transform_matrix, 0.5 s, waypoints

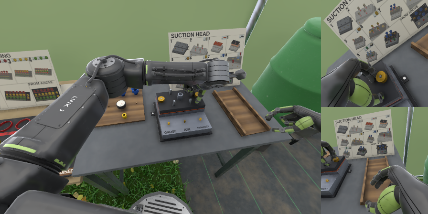R 444 -349 106, -4 71 -70, 100 8 2, 37, tips 15 21 124, 23 73 125, 7 73 125, -10 40 66, -21 39 59. L 538 -61 102, 1 1 -100, -94 -34 -1, 35, tips 16 -23 125, 24 -74 126, 6 -70 125, -10 -41 66, -21 -39 60. Base. Head 10 49. Camera 99 13 514, 65 12 -75, 18 -98 0
right matrix: -0.072 0.996 -0.043 0.444 0.696 0.082 0.714 -0.349 0.715 0.022 -0.699 0.106; gripper: 0.037; thumb: 0.015 0.021 0.124; index: 0.023 0.073 0.125; middle: 0.007 0.073 0.125; ring: -0.010 0.040 0.066; little: -0.021 0.039 0.059
left matrix: 0.341 -0.940 0.007 0.538 -0.940 -0.341 0.006 -0.061 -0.004 -0.008 -1.000 0.102; gripper: 0.035; thumb: 0.016 -0.023 0.125; index: 0.024 -0.074 0.126; middle: 0.006 -0.070 0.125; ring: -0.010 -0.041 0.066; little: -0.021 -0.039 0.060
base: 0.000 0.000 0.000
head: 0.180 0.853

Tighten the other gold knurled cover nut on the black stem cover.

right matrix: -0.072 0.996 -0.049 0.445 0.703 0.086 0.706 -0.353 0.707 0.016 -0.707 0.104; ring: -0.010 0.041 0.065; little: -0.022 0.039 0.059
left matrix: 0.336 -0.942 -0.004 0.556 -0.942 -0.336 0.005 -0.097 -0.006 0.002 -1.000 0.102; gripper: 0.031; thumb: 0.015 -0.023 0.124; index: 0.023 -0.068 0.125; ring: -0.010 -0.041 0.065
base: 0.000 0.000 -0.001
